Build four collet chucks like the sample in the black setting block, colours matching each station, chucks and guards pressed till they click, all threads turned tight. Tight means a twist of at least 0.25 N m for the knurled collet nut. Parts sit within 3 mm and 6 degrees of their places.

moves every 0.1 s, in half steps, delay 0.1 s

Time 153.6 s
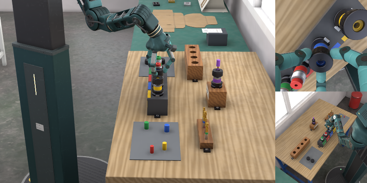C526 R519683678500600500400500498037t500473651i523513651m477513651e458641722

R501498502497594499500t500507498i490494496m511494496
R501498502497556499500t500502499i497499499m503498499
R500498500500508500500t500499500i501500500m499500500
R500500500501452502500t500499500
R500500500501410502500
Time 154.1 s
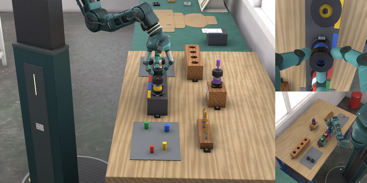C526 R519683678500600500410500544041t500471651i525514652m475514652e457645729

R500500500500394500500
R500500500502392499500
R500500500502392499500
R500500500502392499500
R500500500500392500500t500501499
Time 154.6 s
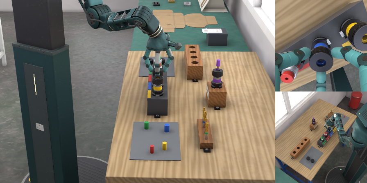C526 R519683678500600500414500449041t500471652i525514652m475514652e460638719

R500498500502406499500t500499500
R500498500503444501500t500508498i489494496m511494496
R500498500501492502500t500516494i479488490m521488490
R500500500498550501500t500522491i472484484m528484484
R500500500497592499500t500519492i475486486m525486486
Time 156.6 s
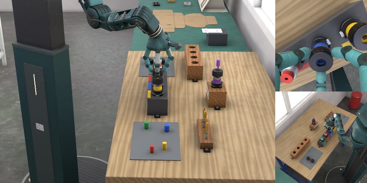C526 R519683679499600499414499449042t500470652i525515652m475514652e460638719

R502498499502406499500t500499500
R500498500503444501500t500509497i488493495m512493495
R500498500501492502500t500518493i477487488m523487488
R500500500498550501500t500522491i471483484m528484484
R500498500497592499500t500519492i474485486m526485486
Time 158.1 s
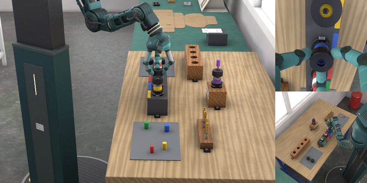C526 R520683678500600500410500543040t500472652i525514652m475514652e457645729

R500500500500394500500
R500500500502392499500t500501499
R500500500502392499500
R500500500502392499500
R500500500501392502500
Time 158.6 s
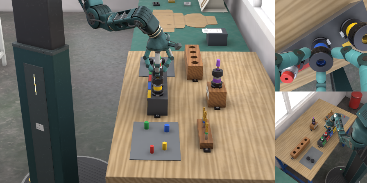C526 R519683678500600500414500449041t500471651i525514652m475514652e460638719

R500498500501404502500t500498501
R500498500502444499500t500509498i487492495m513492495
R500498500502480499500t500519493i475485487m525486487
Rt500523489i470483482m530483482
Rt500519491i473485485m527485485
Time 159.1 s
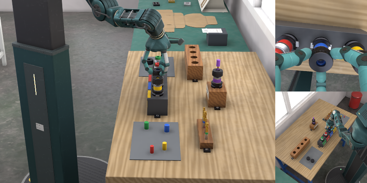C526 R519683678500600500455500411037t500473651i523513651m477513651e467628711

Rt500515493i477487488m522487488
R500498500t500513495i480489490m520489490
R500498500500514500500t500511496i483490492m517490492
R500500500498554501500t500510496m516491492
R500500500498590501500i484491493m516491493
R500500500499606498500t500510496i485492493m515492493
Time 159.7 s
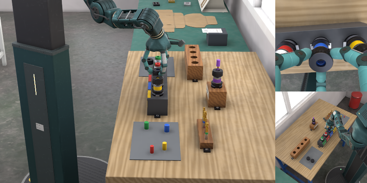C526 R519683678499600500433499426037t500473651i523513651m477513651e465631713

R500500500499608498500
R500500500499608498500t500509496
R500500500500608500500
R500498500498608501500m516492493
R500498500497594499500t500506498i490495496m510494496
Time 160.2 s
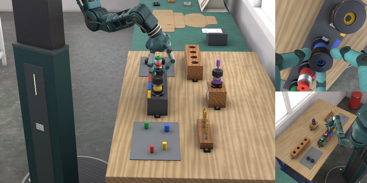C526 R519683678499600501402499518037t500473651i523513651m477513651e457643725

R500498500499556498500t500502499i498499499m503499499
R500498500500506500500t500499500i501500500m499500500
R500500500498450501500t500499500
R500500500500410500500
R500500500501394502500
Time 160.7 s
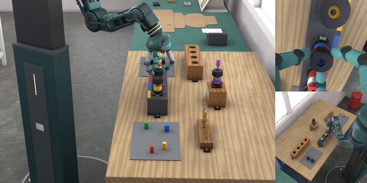C526 R519683678500600500404500527041t500471651i525514652m475514652e457645728

R500500500503392501500
R500500500502392499500
R500500500502392499500
R500500500503390501500
R498500501503404501500t500498501i500500501
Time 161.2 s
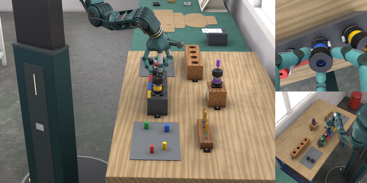C526 R520683678500600499426499433041t500471651i525514651m475515652e462636717

R499500503503442501500t500509497i487493495m514492494
R499500503503492501500t500519492i475486487m526485486
R500498500500550500500t500524489i470483481m530482481
R500498500500590500500t500520491i473484484m528484484
R498498501500606500500t500518493i476486487m525486487
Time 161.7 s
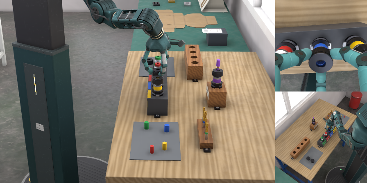C526 R520684678500600500433500426036t500473651i523513651m477513651e465631713

R498498501499608498500t500516494i478487488m523487488
R500498500497608499500t500514494i479488489m521488489
R500498500498608501500t500513495i481489491m520489490
R498498501500608500500t500512495i482490491m519489491
R501498502499596498500t500508497i488493495m513493495
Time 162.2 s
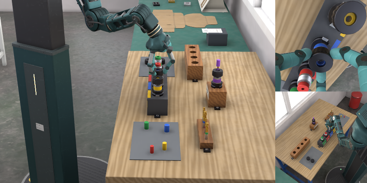C526 R519684678499600501402499518037t500473651i523513651m477513651e457643725

R501498502497558499500t500502499i497498499m503498499
Rt500499500i501500500m499500500
R500498500500504500500t500499500
Rt500498500i501500500m499501500
Rt500498500i501501500m498501500
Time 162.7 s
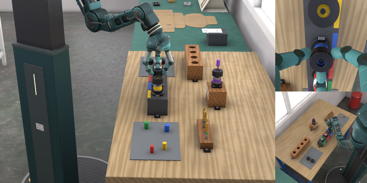C526 R520683678500600500414500552041t500471651i525514652m475514652e457645729

Rt500498500i502501499m498501499
hold
Rt500499500i502501500m498501500
R498502501t500498501i502501501m498501501
Rt500497501i502501501m498501501
R498502501i502501501
hold
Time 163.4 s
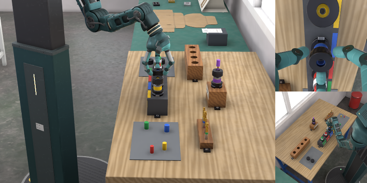C526 R519683678500600500414500552048t500468652i528516652m472516652e457645729

Rm499501500
hold
R500484500
R501464502t500498500i502501500m499501500
R501448513500494500500
R498442529500486500500
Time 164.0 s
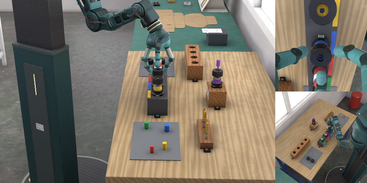C526 R519679679500600500414500551053t500465652i530517652m470517652e458645729

R497452557500476500500
R496474584501470502500
R495496603501468502500
R495512608501466502500
R495524608501466502500
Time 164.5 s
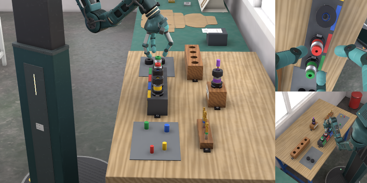C526 R518671699500600499404500528054t500464652i531518653m470518652e456648735

R495530608502466499500
R494532606502466499500
R494532606503466501500
R494532606503466501500
R494532606500466500500
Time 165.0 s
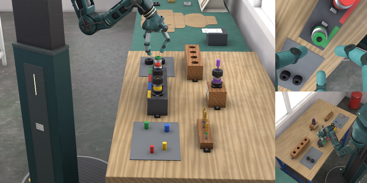C526 R517679728500600500400500496054t500464652i531518653m470518652e448654749

R494532606500466500500
R494532606502464499500
R495532603503466501500
R496532605503466501500
R495536603502466499500
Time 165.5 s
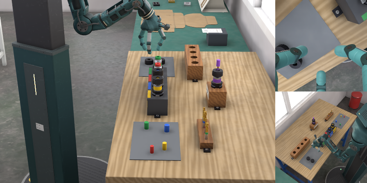C526 R515688757500600500407499464054t500464652i531518653m470518652e439657757

R494542601502466499500
R495548594502466499500
R495554583502468499500
R497554557502476499500
R499548530502482499500
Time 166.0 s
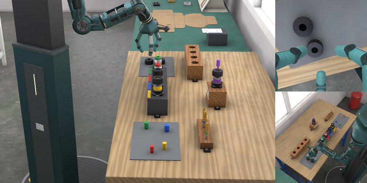C526 R513700782500600499422500437054t500464652i531518653m470518652e436658762

R500530512503490501500
R501512502
R502502499500500500500
hold
hold
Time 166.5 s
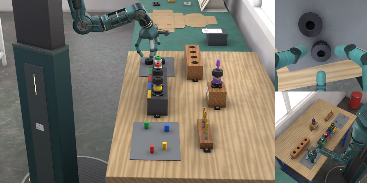C526 R513706785500600500426500433054t500464652i531518653m470518652e436658762

R500512500
R502532499i499499500
R502536499t500504500i496497500m504498500
R500526500
R500514500t500504500i496497500
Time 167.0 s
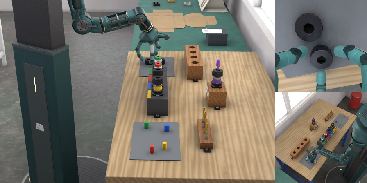C526 R513712785499600500426500433050t500466652i529517653m471517652e436658762

R500506500t500504500i496497500m504498500
R500502500t500504500i496498500
Rt500504500m503498500
Rt500503499i493496497m505497498
Rt500512495i482490491m516490492
Rt500519491i473485485m525486486
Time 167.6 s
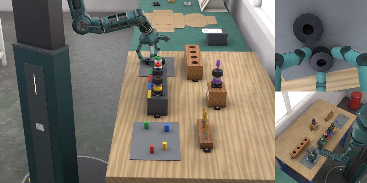C526 R513713785500600500426500433040t500472652i525514653m475514652e436658762

Ri476486487m523487488
Rt500519491i475486486m524486487
hold
Rt500519491i474485485
R502496499m525486486
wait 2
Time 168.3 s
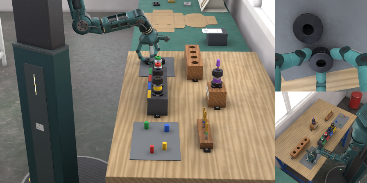C526 R514713785500600500426500433036t500473651i523513651m477513651e436658762

hold
R499480498
R500458496
R501436486500498500500
R501422472500496500500
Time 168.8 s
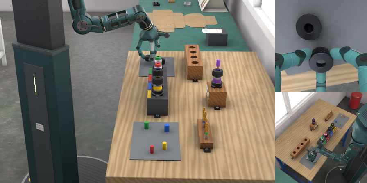C526 R514707784500600500426500432036t500473651i523513651m477513651e436658762

R503420452500496500500
R506426433500496500500
R507438418501496502500
R507450409499496503500
R507460405498496501500
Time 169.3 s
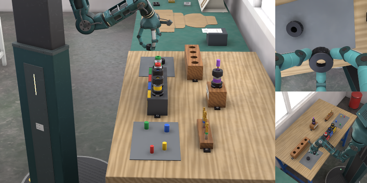C526 R515688767500600501429501430036t500473651i523513651m477513651e441657759

R507466400500496500500
R507470400500496500500
R507470400498496501500
R507470400499496503500
R507470400499496503500
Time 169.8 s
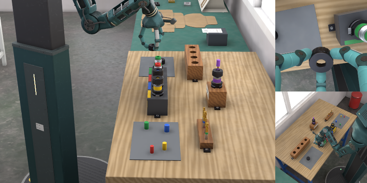C526 R517679740501600500432501427036t500473651i523513651m477513651e450654750

R507470400498496501500
R507470400500496500500
R508474399
R508482402
R505496410498496501500t500521491m526485486
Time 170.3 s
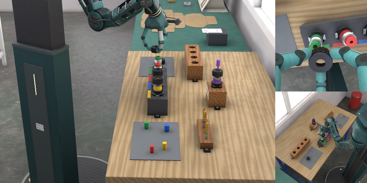C526 R519672713500600501434501425036t500473651i522512651m477513651e460646734

R504510425497494499500
R503522452t500522490i477486487m526484485
R503528476497498499500
R501520493i478487488m525484485
R500506500500500500500m525484485
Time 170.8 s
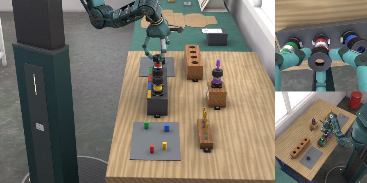C526 R521676698500600500437500423036t500472651i521512651m477514651e462640725

Rt500521490i479487488m525484485
Ri479487488m525483485
Ri479487488m524483485
R497506499i479487488m525483485
R497512499t500522490i478486488m525482485
